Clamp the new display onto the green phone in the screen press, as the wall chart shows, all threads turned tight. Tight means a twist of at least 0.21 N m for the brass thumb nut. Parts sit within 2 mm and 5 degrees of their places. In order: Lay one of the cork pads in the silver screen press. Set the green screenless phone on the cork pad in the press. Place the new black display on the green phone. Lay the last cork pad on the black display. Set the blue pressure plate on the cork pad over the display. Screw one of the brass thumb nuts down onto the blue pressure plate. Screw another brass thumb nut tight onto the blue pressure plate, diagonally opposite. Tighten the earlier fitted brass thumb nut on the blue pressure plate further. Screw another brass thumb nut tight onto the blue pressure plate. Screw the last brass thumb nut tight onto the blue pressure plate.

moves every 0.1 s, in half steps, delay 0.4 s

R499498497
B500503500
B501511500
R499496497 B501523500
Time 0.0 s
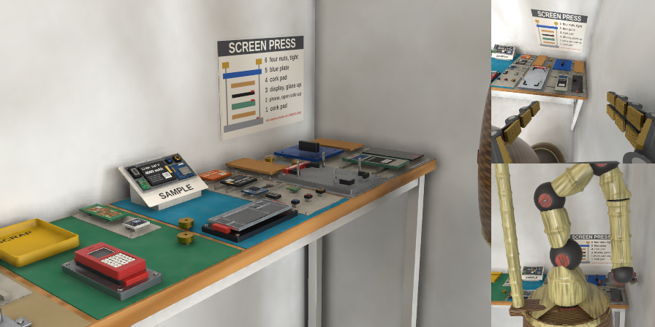C514 R643527558439558554559487580132e670385506

B502534500
B502544500
B503552500
B504558500
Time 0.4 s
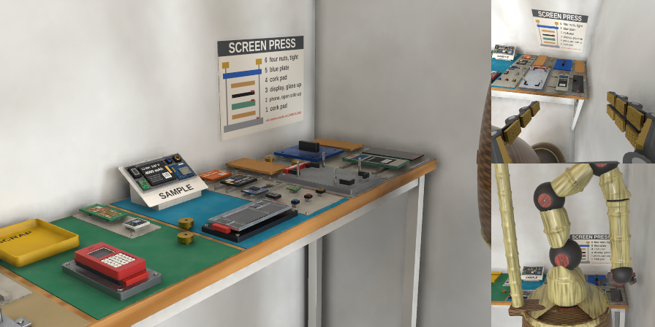C514 R642528556439559554559488580132e669385505

B504561500
B504562500
B503560500
B503556500
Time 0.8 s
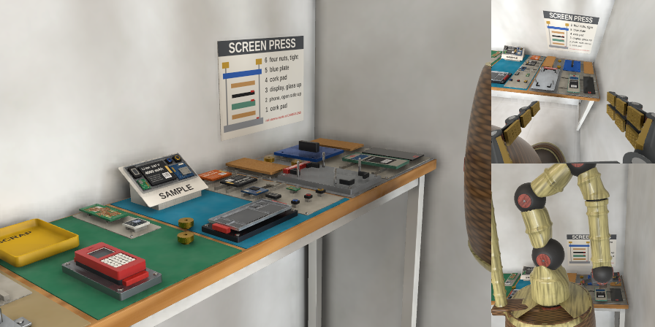C514 R629527541439559554558487580132e658384492

B502549500
B502541499
B502530499
B501519500
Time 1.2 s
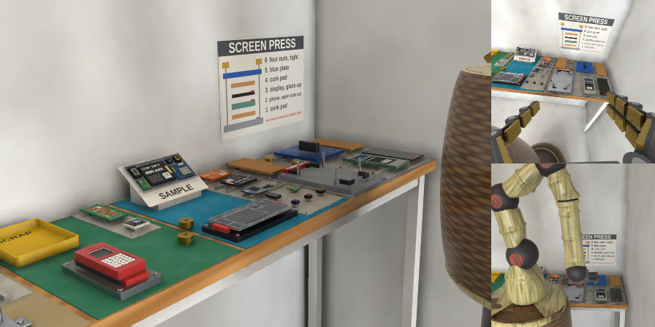C514 R613527523439559554559487580132e642385474

hold
hold
hold
hold
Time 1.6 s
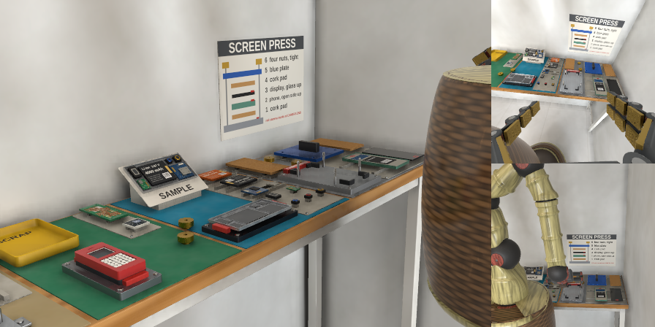C514 R603527511440559554559487580132e631385461

hold
R488498500500500500460
R480502511500500500460
R462508526499502497460
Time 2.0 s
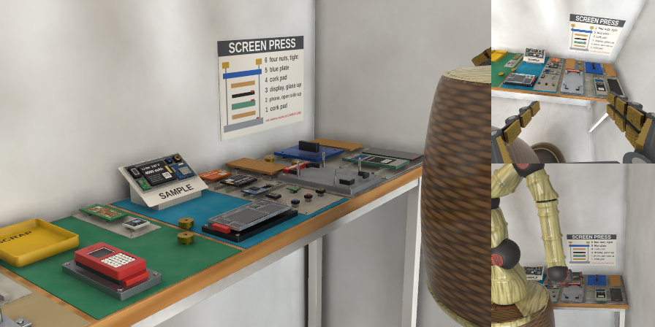C514 R603527511439559554559487580132e630385459

R446512541498502496500
R431516552498502496500
R425518558498502496461
R418520561498504496500
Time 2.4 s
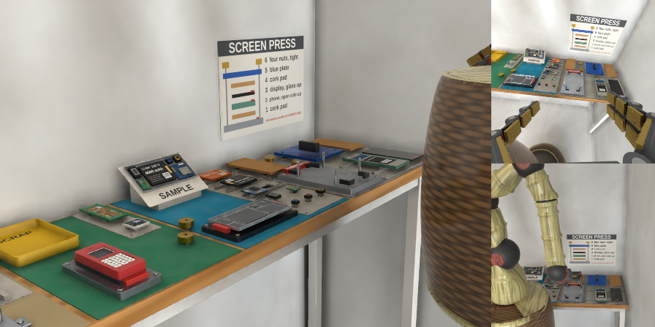C514 R600528512439559554559487580132e628385460

R417518563499504497500
R412518565499504497500
R409520570498504496500
R403522576498504496500
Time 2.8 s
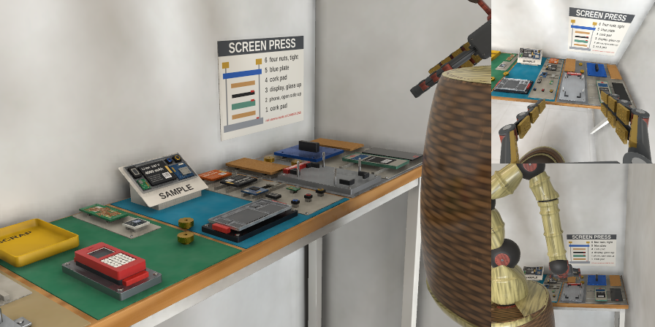C514 R586532524442562553559488580110e619387466

R400524576498504496500
R400522576498504496500
R400522576498504496500
R400522576498504496500
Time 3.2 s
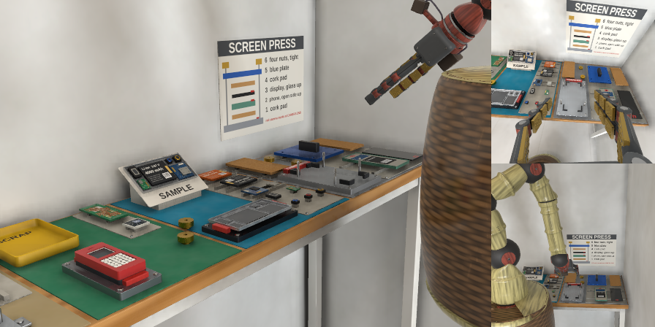C514 R567537538445564553561488578090e607391472

R400522576498502496500
R400522576498502496500
R400522576498504496500
R400524576498504496500
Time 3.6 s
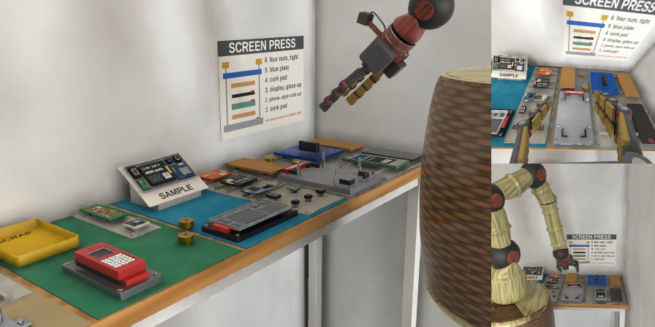C514 R546542554448567552563489577090e594397480

R403528576498504496500
R413538567
R431552552498502499500
R455562534498502499500
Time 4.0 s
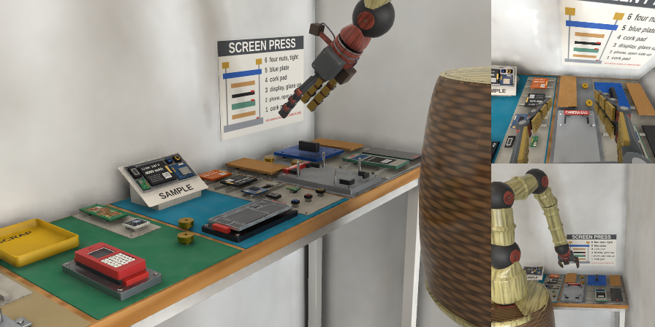C514 R525548570451570551564489576090e581405489

R477560519
R493548508
R500532500
R501518498
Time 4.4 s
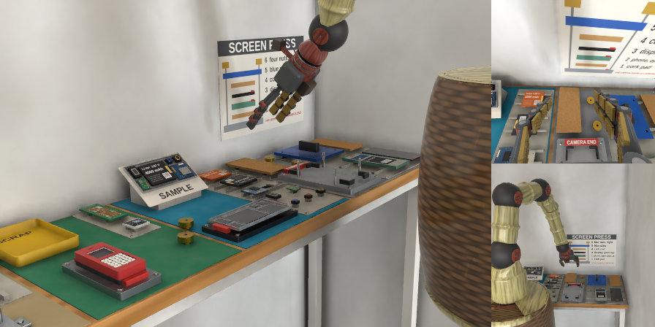C514 R508558583453573550565490575090e569416499

hold
hold
hold
hold
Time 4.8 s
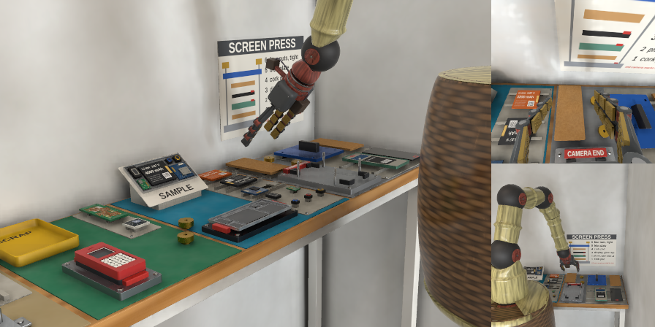C514 R506567584453573550565490575090e566426503

hold
R502496497
R503494495
hold
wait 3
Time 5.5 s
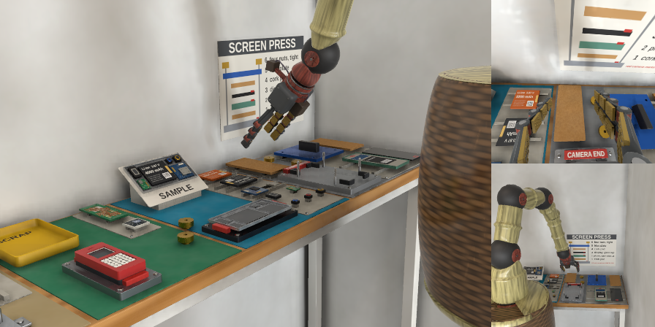C514 R506568585453572551565490575090e565427503

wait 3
R499504497
R495516497
R492534498500502500500
R488544500
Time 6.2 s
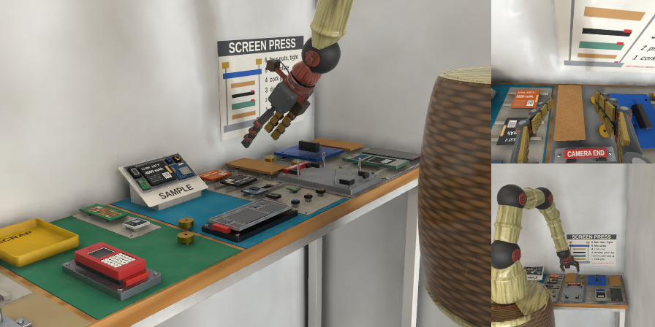C514 R506568584453572551565490575090e566427503

R488548500
R489540503
R493526505
R496514502
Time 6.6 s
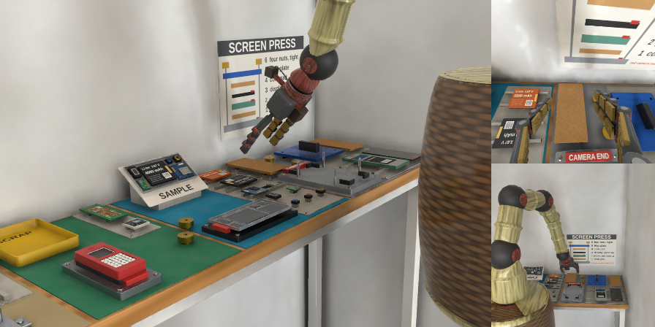C514 R505573584454573551566490575090e564430504

hold
hold
hold
R501496498501500498479
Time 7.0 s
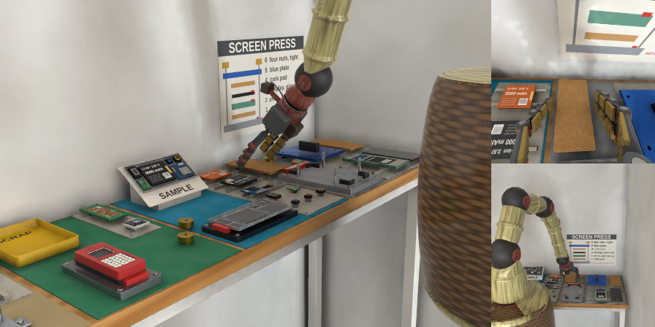C514 R502581586454573551566490575090e562438506

hold
R499496497500500500500
hold
R501496498
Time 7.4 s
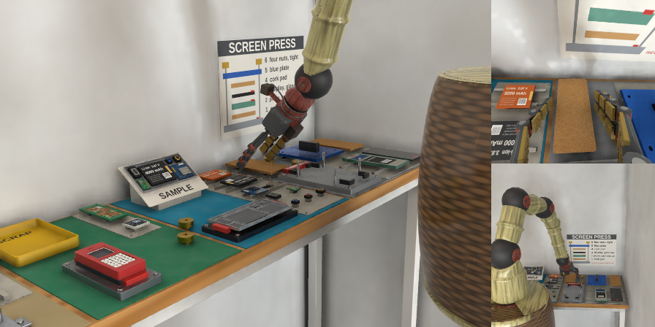C514 R502581586454572551566490575090e561439507

hold
hold
hold
hold
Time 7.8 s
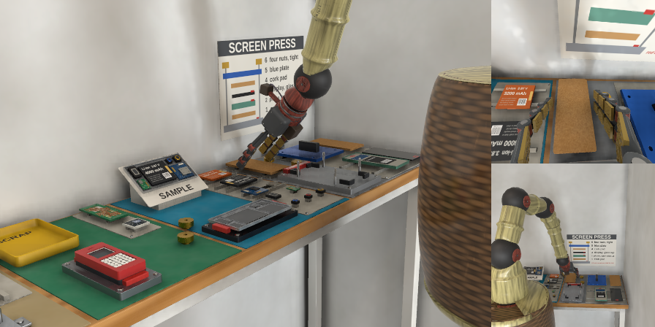C514 R502581586454573551566489574085e561439507

R501496498500500500493
R501496498500500500504
hold
hold
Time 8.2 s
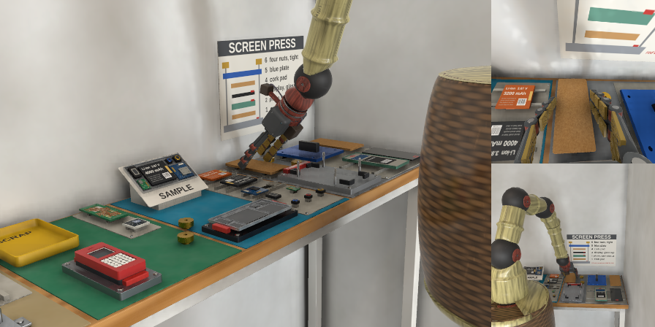C514 R502581586454573551566489575073e561439507

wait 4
R499486497
R500470496
R502446497
R509432492
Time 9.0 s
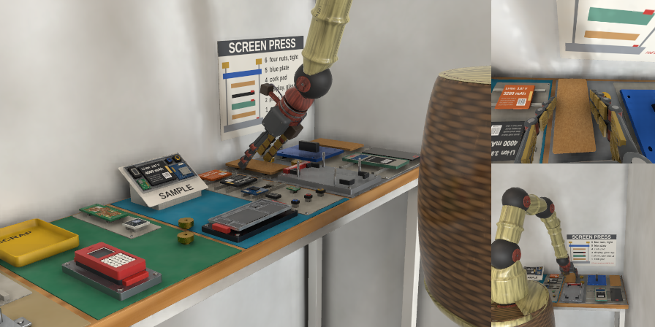C514 R502581586454573551566489575073e561439507

R526434483
R549452468
R571476453
R586490443
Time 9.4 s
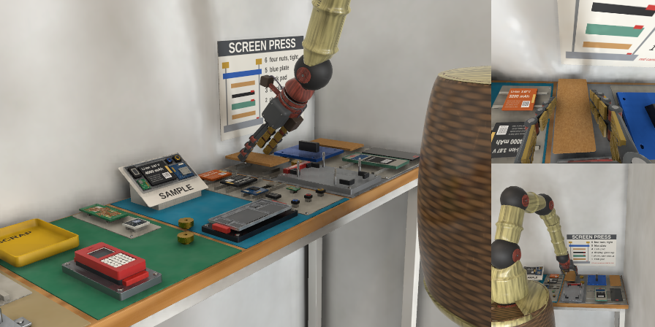C514 R502575586454572551566489574073e562435505

R596498438
R599498437
R595498439
R586498443500498500500
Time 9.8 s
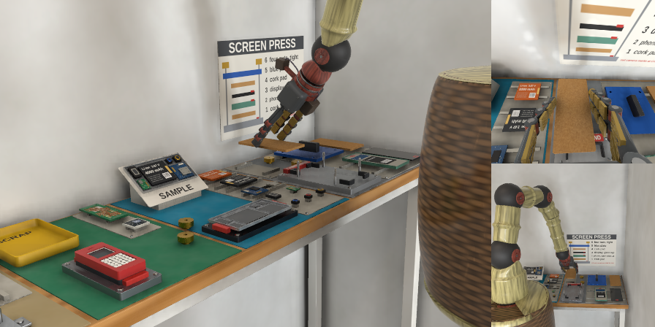C514 R513567579454573551566489574073e568424501

R572502452
R556506463
R537512475
R519510488
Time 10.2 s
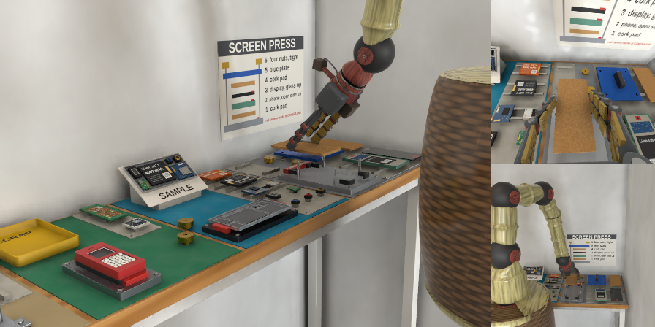C514 R533567567454572551566489575073e579419497

R506508494e497506512
hold
hold
hold
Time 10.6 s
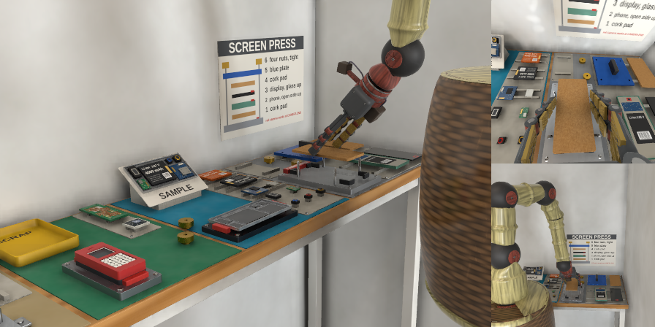C514 R543568561453572551565489575073e585418496

hold
hold
hold
hold
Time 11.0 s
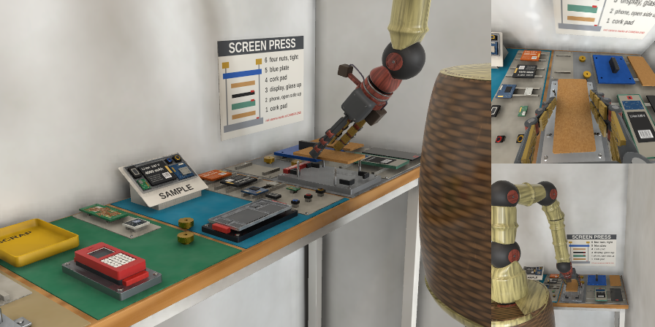C514 R544570561454573551565489575073e585419498

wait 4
R503512499
R503526502500502500500
R502532501
R502526501
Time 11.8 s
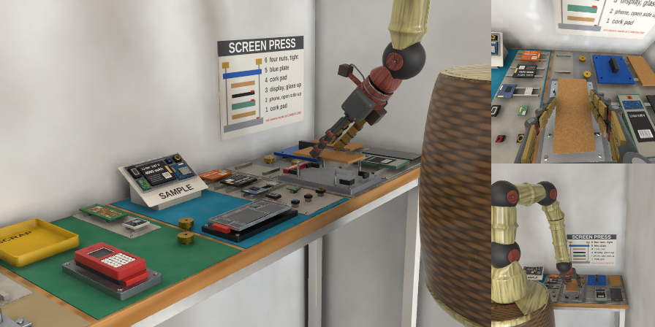C514 R544569560454573551565489575073e585419497

R502520497
R502516497
R499512497
R499512497
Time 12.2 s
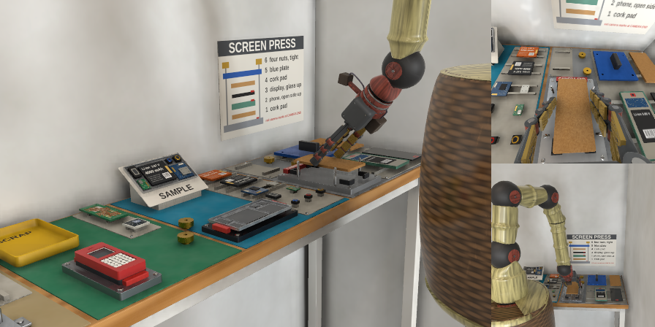C514 R544575561454573551566490575073e585423500

R500512496
R502510497
R501504498
hold
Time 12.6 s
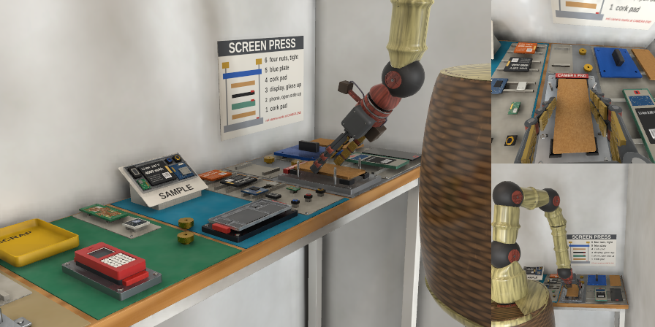C514 R544579561454573551566489574073e584427502

hold
R500498496500500500515
hold
hold
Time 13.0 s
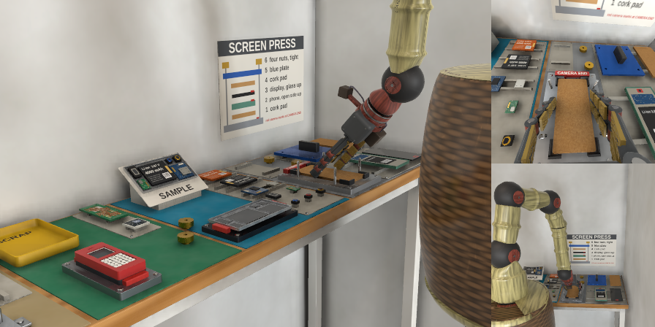C514 R544581561454573551566489574073e584429503

R501496498
hold
hold
hold
hold
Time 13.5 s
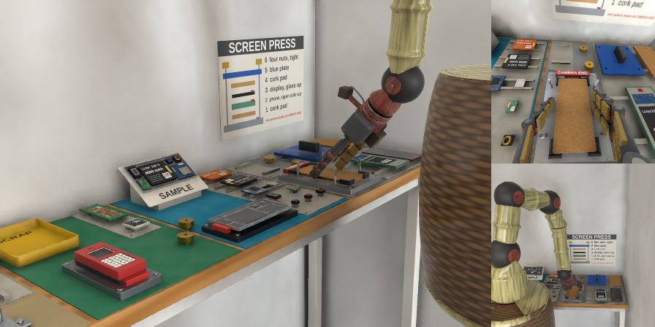C514 R544581561454573551566489574083e584429502

R499484497
R499468497
R503444499
R508430502
R524432518
R544450532500498500500
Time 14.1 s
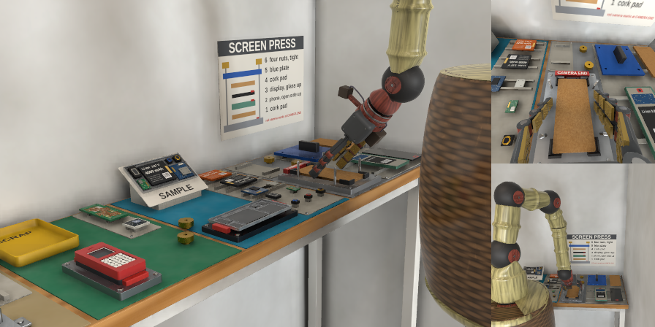C514 R544581561454573551566489574088e584429502

R568474551
R586490563500496500500
R596498569500496500500
R597498568500496500500
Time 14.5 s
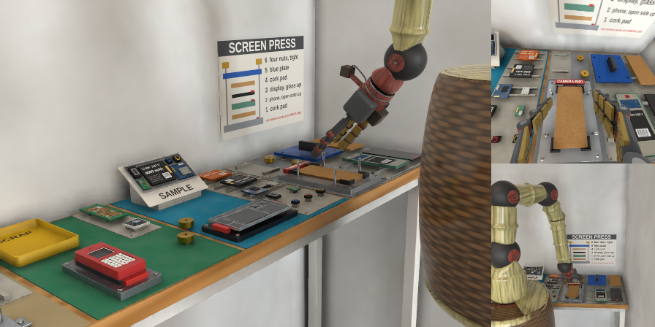C514 R546569562454573551566489574088e587418498

R590498564500498500500
R580500558500498500500
R561516542
R540530528
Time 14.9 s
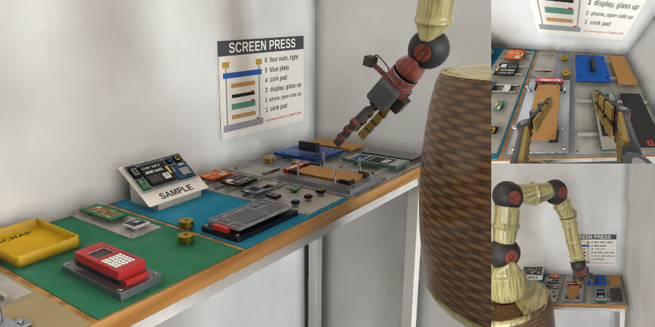C514 R562566575453573550564489576088e598417505

R517534510501500498500
R506522501
R502510497
hold
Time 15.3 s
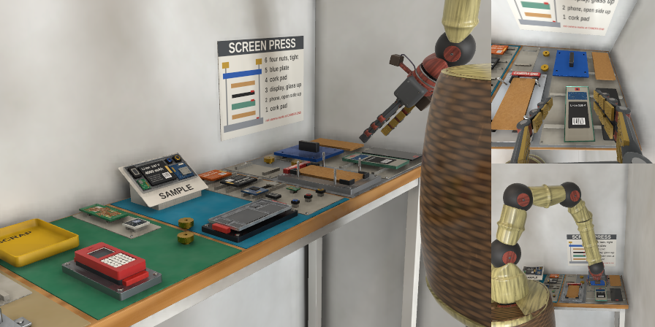C514 R579567587451573548562490578088e610420513

hold
hold
hold
R499496497
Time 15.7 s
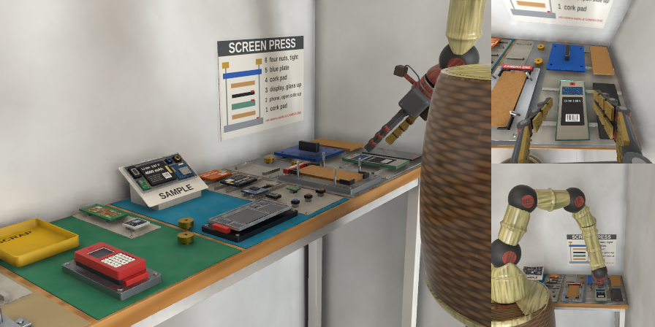C514 R581573589452573548562490578088e612426516

hold
hold
hold
R498506499
R495516501
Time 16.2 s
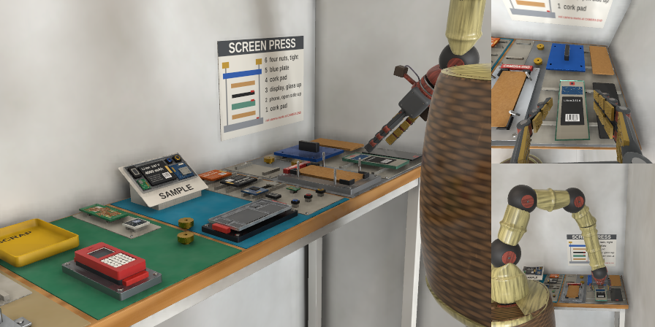C514 R581573589452573549562490578088e611426516

R491528504500502500500
R489534507
R491528504500502500500
R495518501500502500500
R498504499
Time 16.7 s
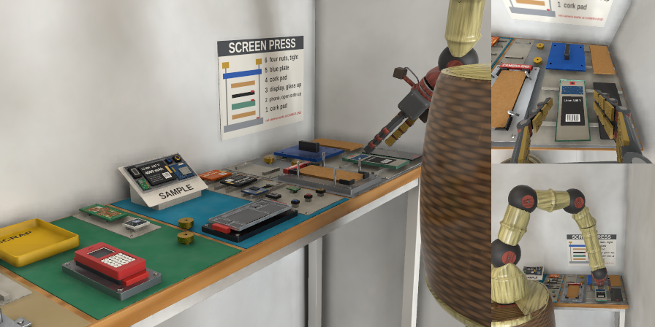C514 R581575589452573549562490578088e611427517

hold
hold
R499498497500500500481
R499498497
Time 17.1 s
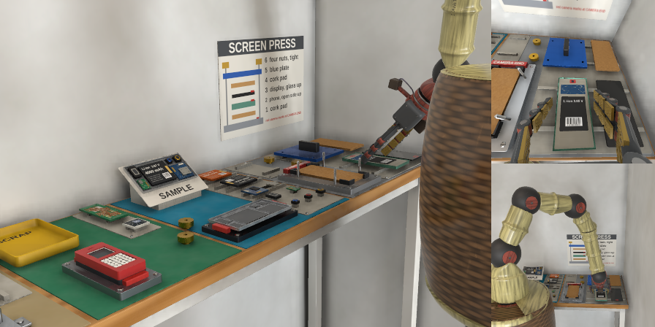C514 R579581591452573549563490577088e610433519

hold
hold
hold
hold
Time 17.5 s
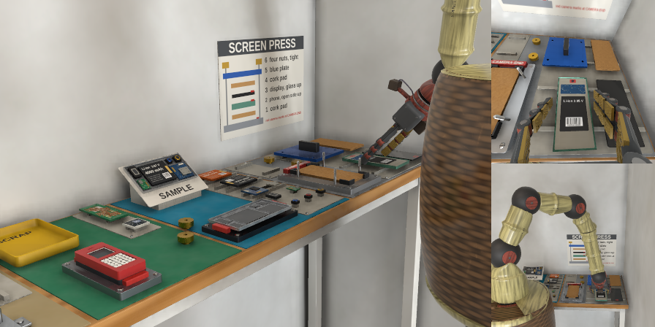C514 R579582591453573549563490577088e610433519

hold
hold
hold
R499496497500500500492
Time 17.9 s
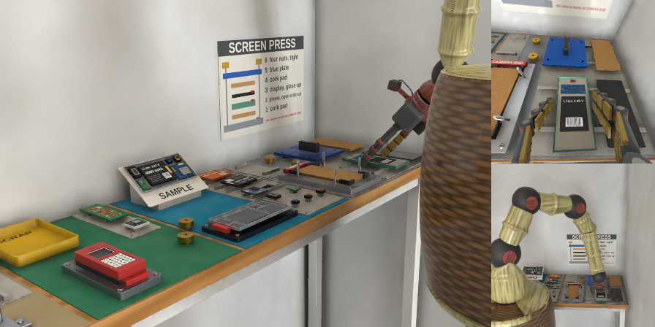C514 R578582591453573549563490577080e610433519

hold
hold
hold
hold
R501496498502500501504
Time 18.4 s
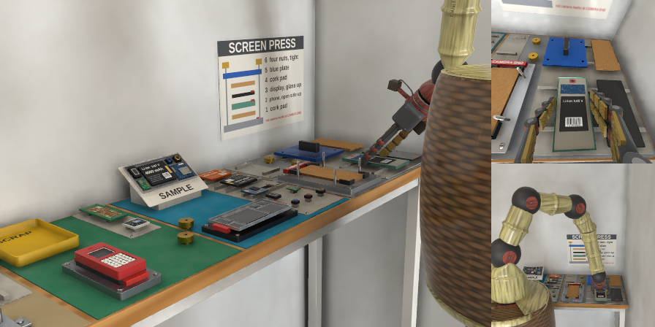C514 R579582591453573549563490577074e610433519

hold
hold
R501496498500500500500
hold
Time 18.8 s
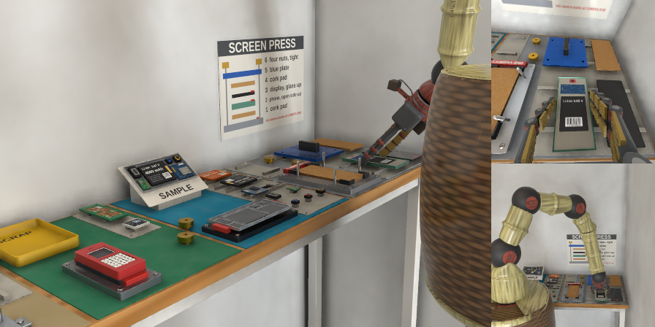C514 R578582591453573549563490577074e609433519

R500496496
R500496496
hold
R500496496
hold
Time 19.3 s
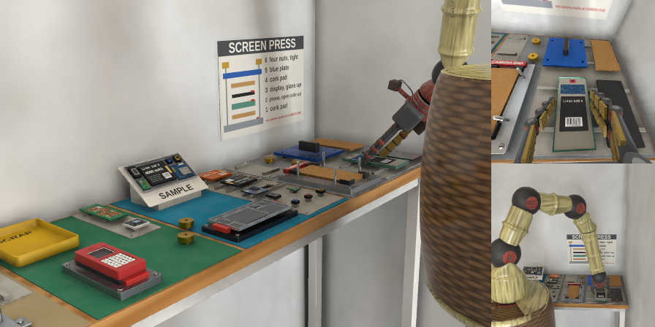C514 R579582591452573549564490577074e610433519

hold
R499496497
hold
R499494497
R499486497
R499472497
R500452496
R497434494
R484436484
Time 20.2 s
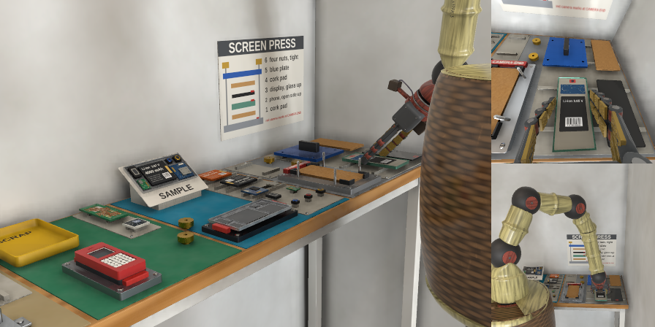C514 R578582591452573549564490577074e610433519

R467448469500500500500
R447470451
R431486439500502500500
R421496429
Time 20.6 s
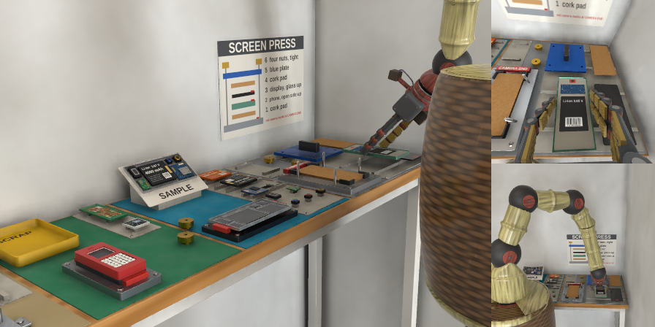C514 R578574590453573549564490576074e609426516

R419496428
R422496427
R426498432499502502500
R436508440
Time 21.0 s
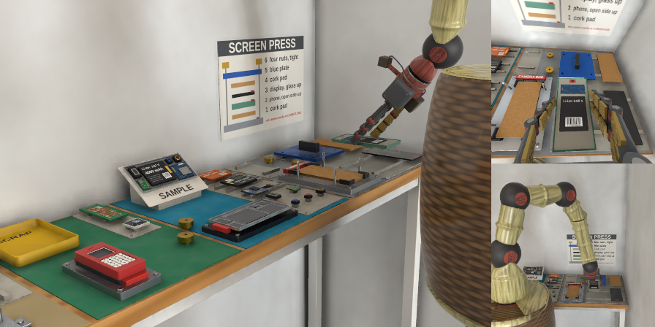C514 R568567582453573550564490576074e602419509

R449518452
R470532469
R484540484502500501500
R495536493
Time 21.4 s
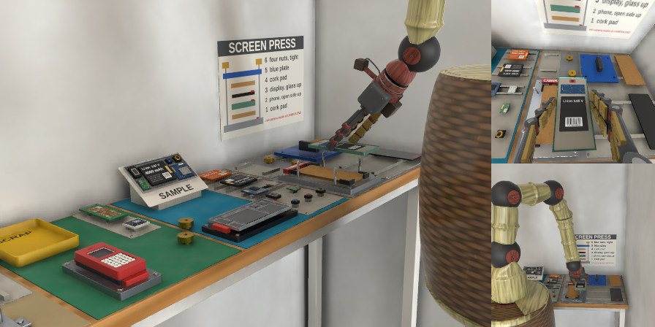C514 R552567568454573550565490575074e591418500

R499520497
R502506497
hold
hold
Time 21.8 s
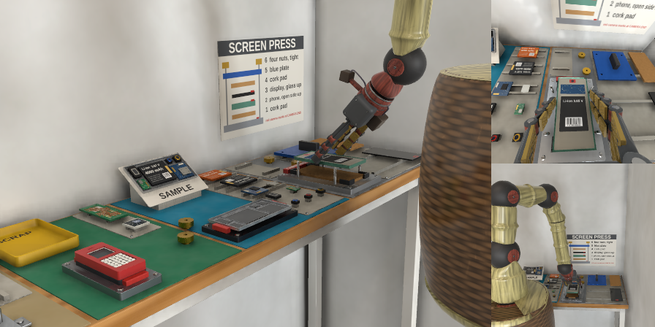C514 R545574561454573550566490575074e585423499

hold
hold
hold
R501496498
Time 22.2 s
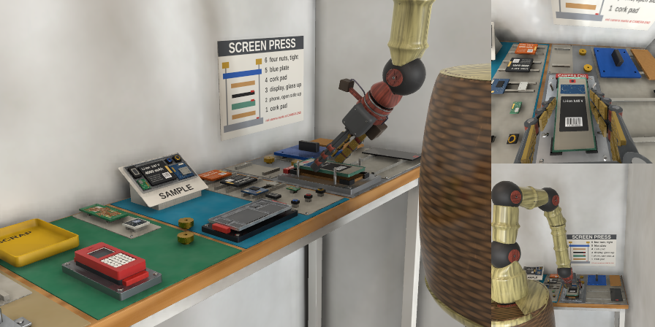C514 R544577561454573551566490574074e585426500

R500496500
hold
R501496498
hold
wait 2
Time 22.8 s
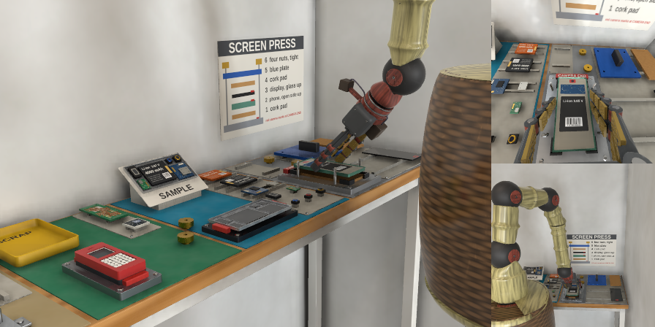C514 R544577561454573551566490575074e585426500

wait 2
R502498497
R503502495
R501504494
R500504496500500500500
R499504497
R501504498
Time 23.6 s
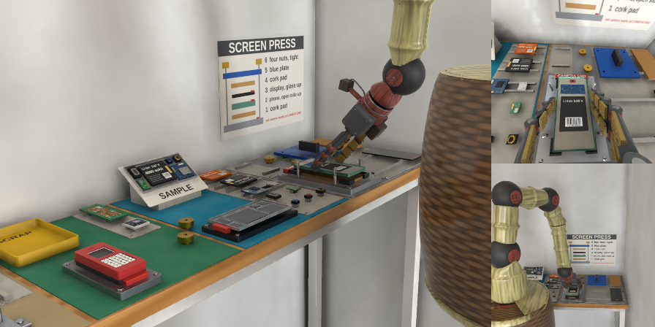C514 R545578561454573551566490575074e585426500

hold
hold
hold
R499498497500500500514
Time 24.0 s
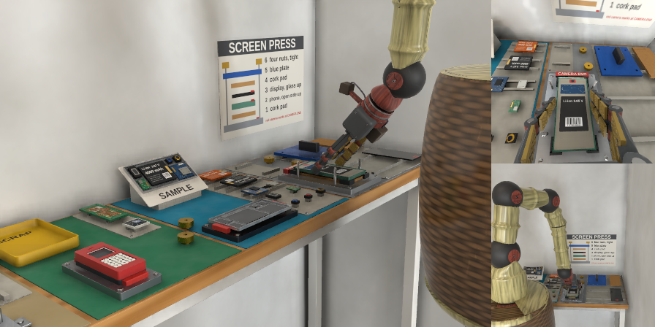C514 R545579561454573551566490575074e585428501

hold
hold
hold
R501496498
hold
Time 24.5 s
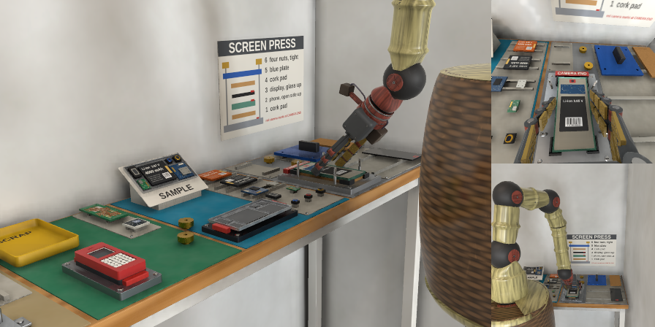C514 R545580561454573551566490575074e585428501

hold
hold
R499484497
R501468498
R503442499500496500500
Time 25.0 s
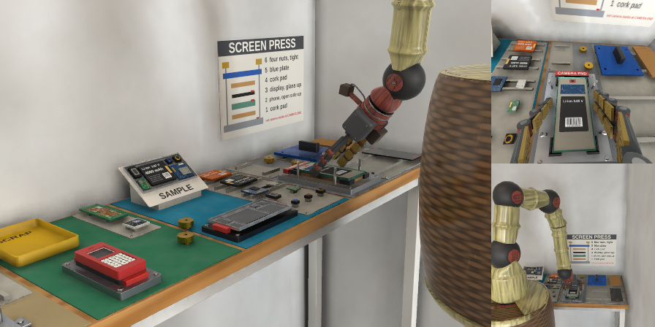C514 R545580561454573551566490575088e585428501

R506428501498490499494
R512432511496474495500
R520448521493460492500
R530470529492448491500
R533486531493444489500
